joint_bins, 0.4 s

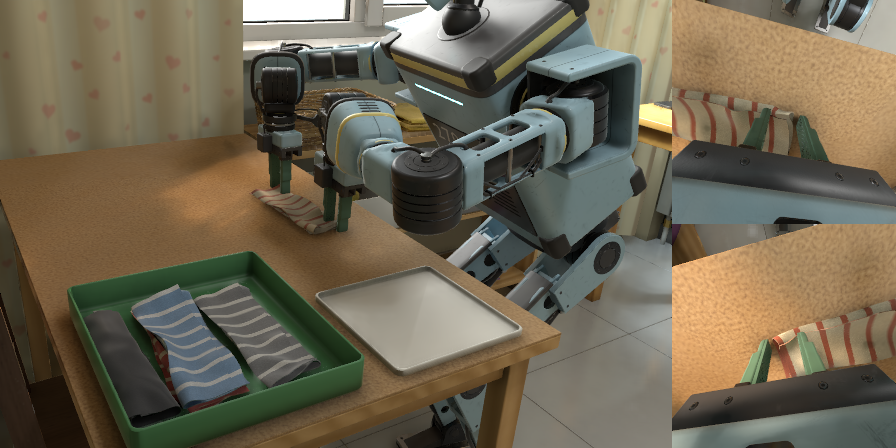R joints 110 50 -80 125 83 -91 -114, 428 -191 14, 0 6 -100, -13 99 6, 38. L joints 112 20 -84 119 79 -94 -75, 389 17 14, 1 -6 -100, -13 99 -6, 38. Torso joints 283. Base. Camera 871 1068 506, -38 -83 -40, -92 40 5

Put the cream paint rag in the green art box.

127 127 128 129 127 129 130 66 128 126 128 127 126 129 129 67 128 128 128 128
